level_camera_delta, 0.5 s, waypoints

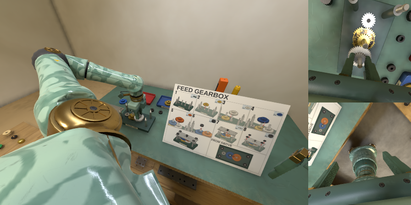R 295 275 41, 0 100 0, 47 0 -88, 110. L -89 466 462, 0 100 1, 38 -1 92, 26. Base. Head 62 39. Camera 524, 0 63 78, 100 0 0

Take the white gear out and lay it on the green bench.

L499451499500500500474 B500500500
